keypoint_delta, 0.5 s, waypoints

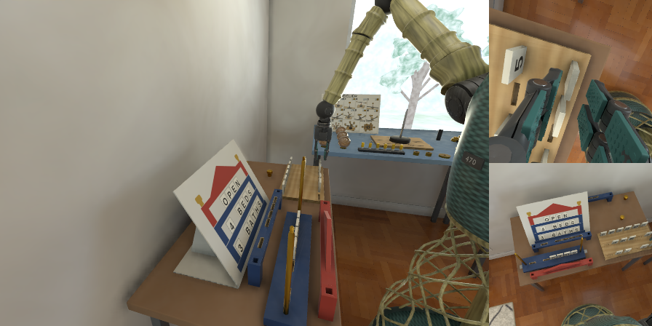R 383 434 1114, 1 100 -1, 96 -1 -28, 30. Camera 515, -1 39 92, 100 2 0

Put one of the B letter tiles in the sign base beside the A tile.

R501543501500500502500500502
